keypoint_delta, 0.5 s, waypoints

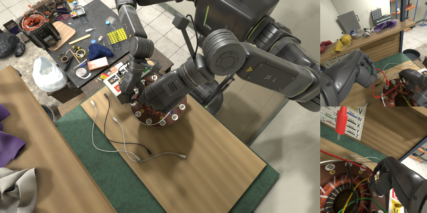R -118 643 286, 14 96 -23, -74 -6 -67, 1, tips 19 34 108, 18 55 109, 7 45 62, -10 43 56, -22 42 51. L -41 415 192, -37 91 17, 73 17 66, 0, tips 18 -40 107, 19 -52 108, 6 -45 63, -10 -43 56, -22 -41 51. Base. Camera 832, -2 93 37, 100 2 0

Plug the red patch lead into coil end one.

R500504500496501498503501504t501519488i504482487m500500500r500500500l501499500 L500501499503500504496499498t502482488i503516488m500500501r500500500l500500500
